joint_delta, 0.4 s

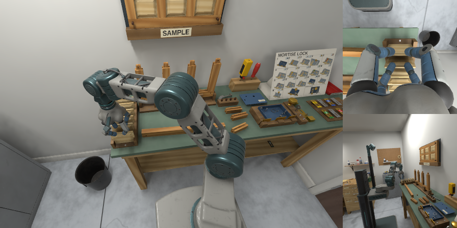R joints 21 -80 35 72 2 74 12, 462 331 82, 1 -1 -100, 71 70 0, 42, tips 0 -30 158, 30 0 158, 0 31 158, -30 0 157. Torso joints 555. Base. Head -9 49. Camera 17 152 655, 65 -10 -75, -15 -99 0

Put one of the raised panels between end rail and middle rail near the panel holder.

R506500503504483491510501t500500500i500500500m500500500r500500500 B500500500
